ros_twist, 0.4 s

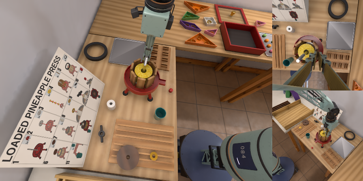R 708 -364 196, 0 0 -100, -9 -100 0, 9. Base. Camera 746 74 680, -2 -45 -89, -99 -12 8

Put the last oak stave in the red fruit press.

twist: {linear: {x: 0.000, y: 0.000, z: -0.038}, angular: {x: 0.00, y: 0.00, z: -0.02}}
gripper: {position: 0.024}
cmd_vel: {linear: {x: 0.000, y: 0.000}, angular: {z: 0.000}}
